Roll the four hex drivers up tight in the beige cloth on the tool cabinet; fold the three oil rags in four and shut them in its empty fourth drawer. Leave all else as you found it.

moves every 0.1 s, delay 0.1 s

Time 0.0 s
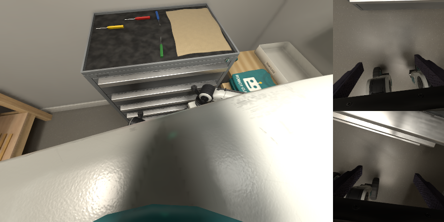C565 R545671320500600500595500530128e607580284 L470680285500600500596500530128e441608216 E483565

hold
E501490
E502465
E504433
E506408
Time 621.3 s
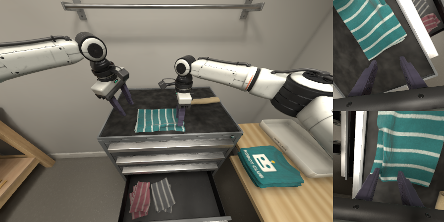C540 R516601348499600498494501600045e575533303 L454581349508597521466522409057e397520281 E497540

hold
hold
hold
R500501500
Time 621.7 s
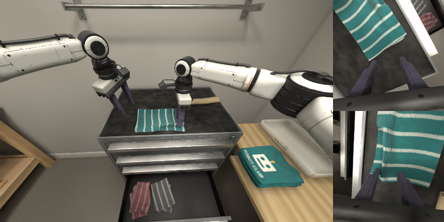C540 R516601348499600499494501600045e576534303 L454581350507598520464521409057e398520282 E497540

R500501501501500500500
R499501503
R499501504501501501500
R499500505
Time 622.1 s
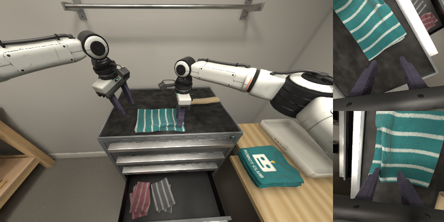C540 R515602349498600500494500600045e576534303 L454581350507598520464521409057e398520282 E497540

R500499506500500500500
R500499506
R500500506
R500501506
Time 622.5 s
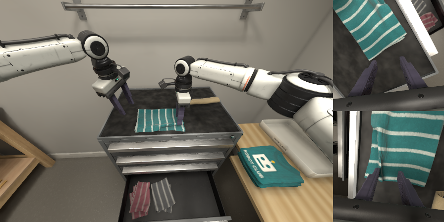C540 R515601352498600500494500600045e574534303 L454581350507598520464521409057e398520282 E497540

R500502505
R499503505
R499503505
R500503504
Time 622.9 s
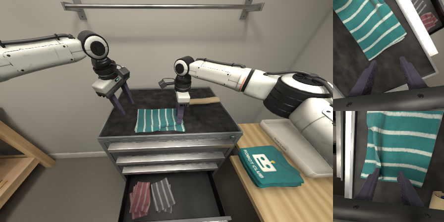C540 R515602354498600500494500600045e572535303 L454581350507598520464521409057e398520282 E497540

R500504503
R500505502
R500506502
R500504501
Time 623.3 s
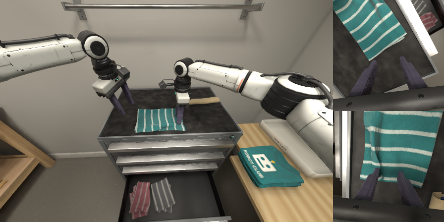C540 R515604355498600500494500600045e571536304 L454581350507598520464521409057e398520282 E497540

R500503501
hold
R500501500
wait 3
R500502500
hold
R499503500
R499504500
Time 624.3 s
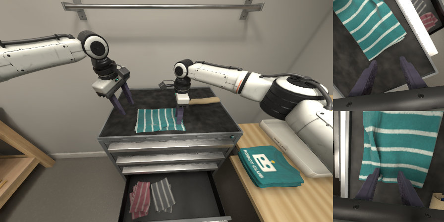C540 R515605356498600500494500600045e571536304 L454581350507598520464521409057e398520282 E497540

R499504499500500501505
hold
R500504498500500500510
R500504497
R500503497500500500505
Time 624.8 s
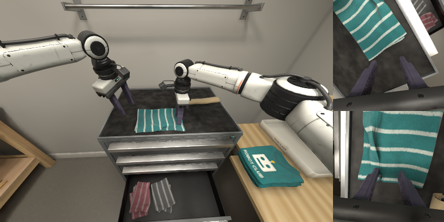C540 R515605355498600500494500600055e571536304 L454581350507598520464521409057e398520282 E497540

R500503497
R500503497500500500505
R500503496
R501504496499500500505
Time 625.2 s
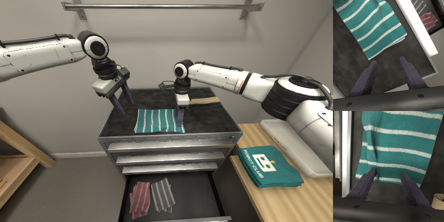C540 R515605354498600500494500600064e572536303 L454581350507598520464521409057e398520282 E497540

R501503497
R501503497500500500505
R501503496
R501503496500500500505
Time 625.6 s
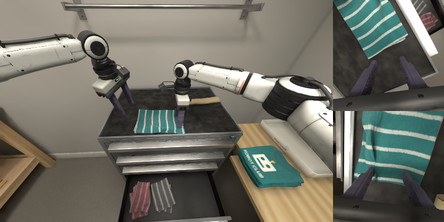C540 R515605353498600500494500600074e573536303 L454581350507598520464521409057e398520282 E497540

R500503497
R500503497
R500503497
hold
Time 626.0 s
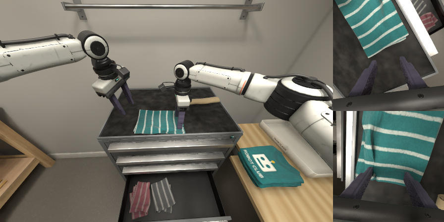C540 R515605352498600500494500600079e574536303 L454581350507598520464521409057e398520282 E497540

hold
R500501499
R500499498
R500497499
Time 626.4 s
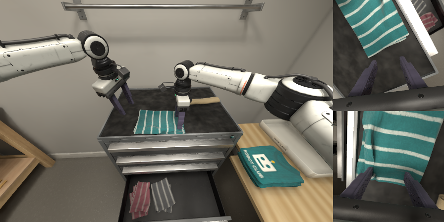C540 R515605351499600499494500600079e574536303 L454581350507598520464521409057e398520282 E497540

R500495500e503494498
R500494500
R500495500
R500497500
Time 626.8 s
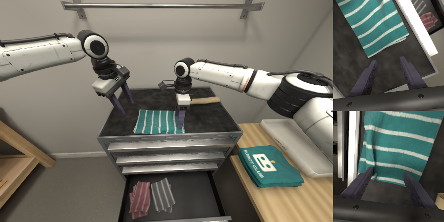C540 R515602351498600500494500600079e574534303 L454581350507598520464521409057e398520282 E497540

hold
hold
hold
R500497501501498500497 L501501499499497500503e501495499
R499492504501495500500 L502502497498494500500e503496501
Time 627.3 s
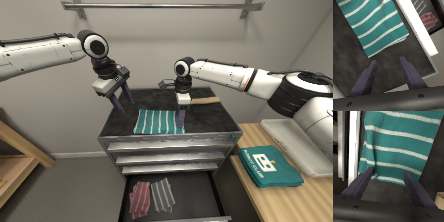C540 R515602351498600500494500600079e574534303 L454581350507598520464521409057e399519282 E497540

R498486509502491499493 L504502495497489499500
R497482511503488498493 L507505492495485499505
R496486511503486498493 L508505492495483499500
R496494510502486498500 L509505492495483500500
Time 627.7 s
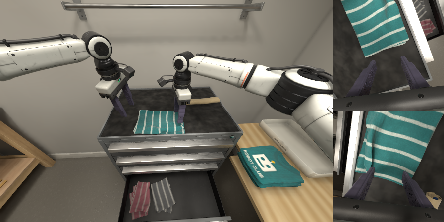C540 R514596355500600503479497598065e570531303 L457583347505599515482516403062e401519283 E497540

R496498508501486498500 L509505492495483500500
R495499507500486499500 L510506492495483499504e511496505
R494500507500485499500 L510505493495483499500e511497505
R494500506500485499497 L510504494495482499500e510500505
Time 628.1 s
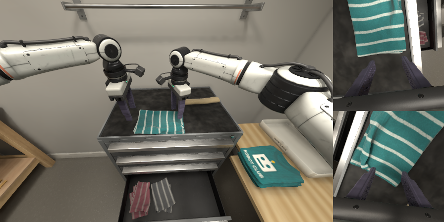C540 R512595358501600504458497591065e565531304 L461585344502600509508509401066e406518286 E497540

R494499506501486499500 L511506494496482499500
R493499506501486499500 L512506494498483499500
R492500505500486499500 L514505495499483499500
R492500504500486498500 L515506495500482499496
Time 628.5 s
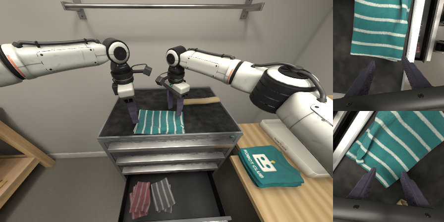C540 R509594361502600505441497581062e561531304 L465587341502600505532504405066e409519287 E497540

R493500505501485498500 L515506496500482498500
R493500504501485499497 L516506496500482498495
R493500504500486499500 L516506496500482499500e510497503
R493500504500486499500 L516506496500482499500e510496503
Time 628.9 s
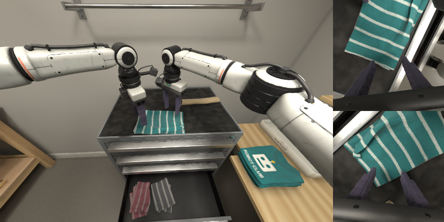C540 R506594362503600506424499565062e556531304 L472589340503600505557503418066e412519289 E497540

R493500503500487499500 L515505498500482498500e509498503
R494500503501489500500 L514505498500482498497
R494501503501491500500 L513506499500483499500
R494501504501491500500 L511506500500484499500
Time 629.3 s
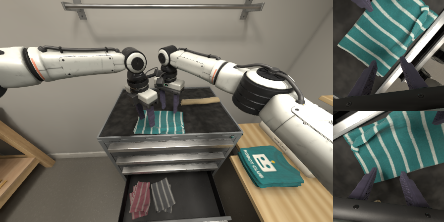C540 R503594364503600507412499548059e550532303 L479592338503600506579501439058e417518290 E497540

R493501503500491500500 L510505500500486499500
R493502503500492500500 L509505500500488500500
R493502503501492500500 L509505500500489500500
R494502503501491500500 L509505500501489500500
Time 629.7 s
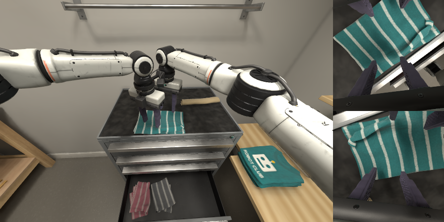C540 R500595365502600507407499536059e546533303 L484595338502600507590501457058e421519292 E497540

R493502502501491500500 L508505500501489500500
R493503502501492500500 L508505500500489499500
R493503503500492500500 L507504500500489499500e507498501
R493503502500491500500 L507504500501490500500e507496500
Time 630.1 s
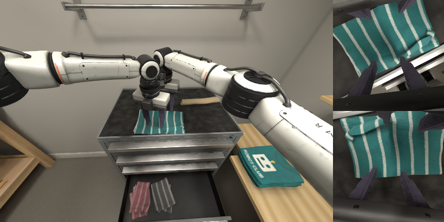C540 R497596366501600509403499523059e542534302 L487597338502600507596500473058e424519293 E497540

R493504501501491499500 L507504501501490500500
R493504502501491499500 L506504501500489500500
R494504502501492500500 L505504500500489500500
R494504501501492500500 L504504500500490500500
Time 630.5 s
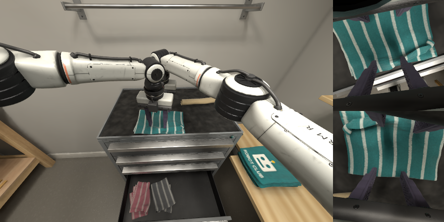C540 R494598367501600509401500511059e539534301 L490598339500600508599501487058e427519293 E497540

R496503501500494500500 L503503501501493500500
R496502500500496500500 L502502501501495500500
R498501500 L501501500
hold
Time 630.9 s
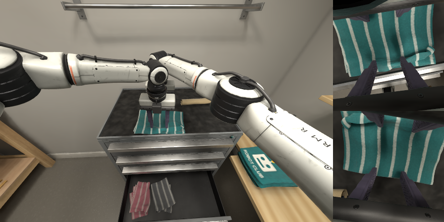C540 R492599367500600510400500501059e537535300 L491600339499600509600501499058e429519293 E497540

hold
hold
R500502500 L500502500
R500504500 L500504500
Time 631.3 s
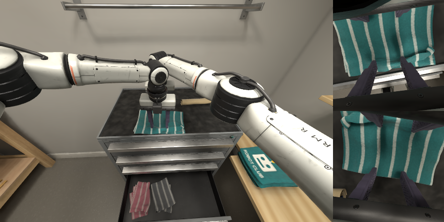C540 R492599367500600510400500501059e537535300 L491600339499600509600501499058e429519294 E497540

R500507501 L500508500
R500510501 L500510500
R500510501 L500510500
R500509501 L500508500
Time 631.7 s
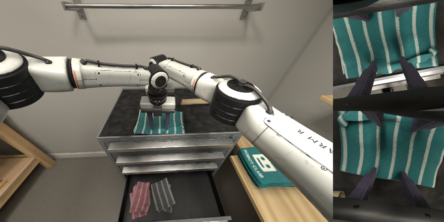C540 R492603368500600510400500501059e537537300 L491604339499600509600501499058e429521294 E497540

R500507500 L500507500
R500505500 L500505500
R500503500499500500500 L500505500
R500503500
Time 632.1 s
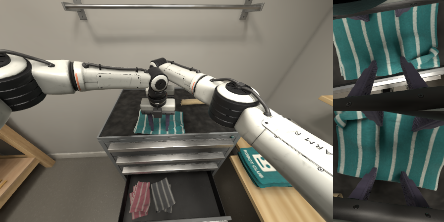C540 R492605368500599510400500501059e537538301 L491605339500600510600501499058e429522295 E497540

hold
hold
R500503501500500500493 L500505500500500500493
hold
hold
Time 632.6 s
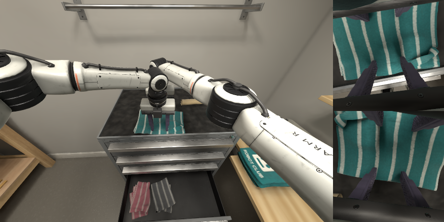C540 R492605368500600510400500501059e535539300 L491605339500600510600500499058e429522295 E497540

R500503500500500500504 L500505500500500501504
hold
hold
hold
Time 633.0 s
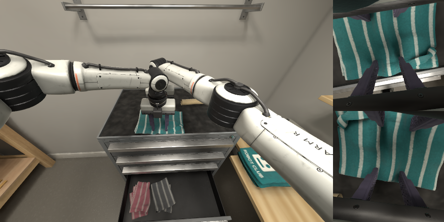C540 R492605368500600510400500501052e536538300 L492605339499599510600501499051e429522295 E497540

R501503501499500500497
hold
hold
R500503500500500500508
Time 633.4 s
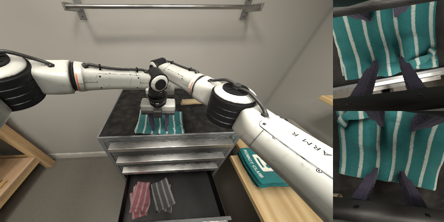C540 R492605368500600509400500501052e535539300 L492605339500599510600500499052e429522295 E497540

hold
R500503501500500500494 L499505500499500500493
hold
hold
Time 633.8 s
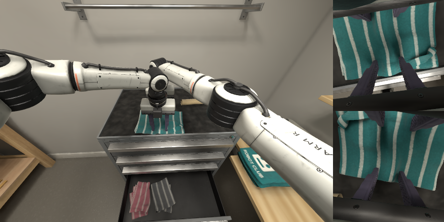C540 R492605368500600510400500501051e536538300 L492605339500600510600500499052e429522295 E497540

R500503500500500500504
hold
hold
hold
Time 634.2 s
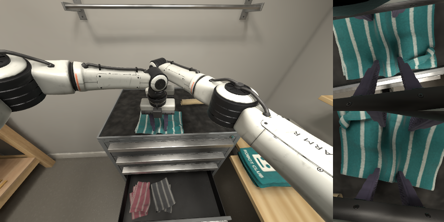C540 R492605368500599510400500501045e536538300 L491605339500600509600500500045e429522295 E497540

R500503501499500500493 L500505500500500500493
hold
hold
R500503501500500500504 L500505500500501501504
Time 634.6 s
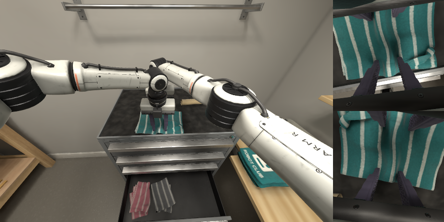C540 R492605368500600509400500501045e535539300 L492605339500600510600500500045e429522295 E497540

hold
hold
R500503500500500500493 L499505500500500500493
hold
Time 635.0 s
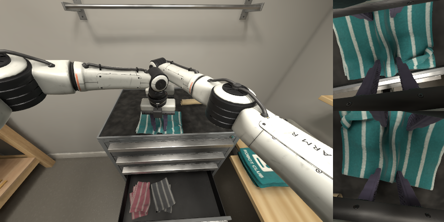C540 R492605368500600509400500501039e535539300 L492605339500599510600500499039e429522295 E497540

hold
R500503501500500500504
hold
hold
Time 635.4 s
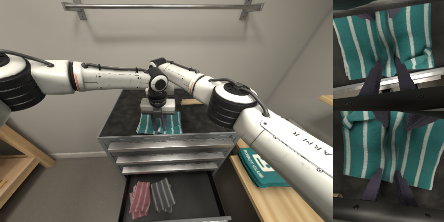C540 R492605368500600510400500501032e536539300 L492605339500599510600500499032e429522295 E497540

R501503501499500500493 L499505500499500500493
hold
R500503501500500500500
R500503501500500500504
